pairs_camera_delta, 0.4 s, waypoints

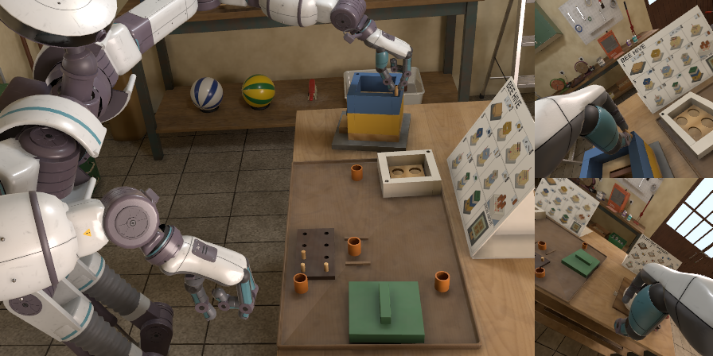R -69 223 1049, 9 82 57, 99 -3 -13, 21, tips 21 29 153, 23 86 155, 9 55 93. L 371 -270 1796, 17 83 53, -97 6 22, 0, tips 21 -45 152, 24 -70 155, 9 -55 80. Base. Camera 1054, -10 -82 -57

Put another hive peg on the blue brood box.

R: position x=+0 y=+0 z=+0 grip=-1 thumb thumb_x=+0 thumb_y=+0 thumb_z=+0 index index_x=+0 index_y=+0 index_z=+0 middle middle_x=+0 middle_y=+0 middle_z=+0 | L: position x=+1 y=+8 z=+6 grip=+1 thumb thumb_x=+1 thumb_y=-8 thumb_z=-3 index index_x=+1 index_y=+9 index_z=-3 middle middle_x=+0 middle_y=+0 middle_z=+0 | base forward=+0 left=+0 turn_left=+0.0
